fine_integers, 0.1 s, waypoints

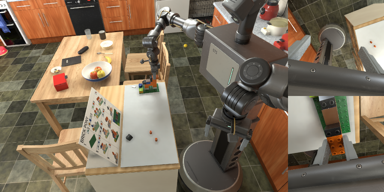R 305 -486 132, 1 0 -100, -26 -97 0, 30. L 350 341 461, 0 0 -100, 64 -77 0, 110. Base. Camera 701 633 1078, -19 -70 -69, -94 33 -8
30497,-48637,13164,31136,-4069,134,3048,34971,34066,46140,29537,10635,-56,11000,0,0,0

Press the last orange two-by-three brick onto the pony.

30514,-48628,12966,31195,-4061,29,4149,35140,33979,46234,29572,10583,-73,11000,0,0,-7
